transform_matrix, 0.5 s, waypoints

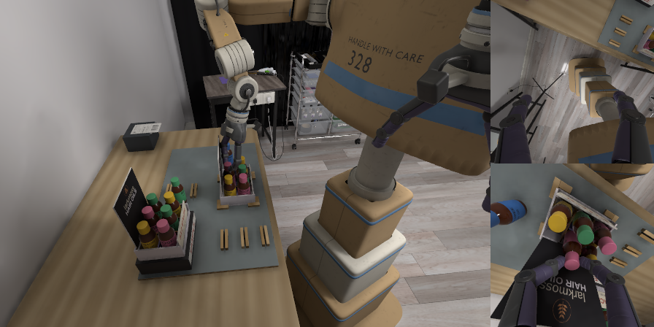R 357 -241 125, 27 1 -96, -3 100 0, 18, tips 0 -18 145, 0 17 146. L 242 192 376, 0 0 -100, 0 -100 0, 126, tips 0 75 146, 0 -74 147. Base. Camera 564 300 591, -34 -70 -63, -88 47 -4
right matrix: -0.963 -0.027 0.267 0.357 -0.025 1.000 0.011 -0.241 -0.267 0.004 -0.964 0.125; gripper: 0.018; thumb: 0.000 -0.018 0.145; index: 0.000 0.017 0.146
left matrix: 1.000 0.001 -0.003 0.242 0.001 -1.000 0.000 0.192 -0.003 0.000 -1.000 0.376; gripper: 0.126; thumb: 0.000 0.075 0.146; index: 0.000 -0.074 0.147
base: 0.000 0.000 0.000

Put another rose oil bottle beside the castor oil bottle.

right matrix: -0.965 -0.030 0.261 0.357 -0.030 1.000 0.006 -0.241 -0.261 -0.002 -0.965 0.111; gripper: 0.004; thumb: 0.000 -0.005 0.140; index: 0.000 -0.002 0.138
left matrix: 1.000 0.001 -0.003 0.242 0.001 -1.000 0.001 0.192 -0.003 -0.001 -1.000 0.376
base: 0.000 0.001 0.000
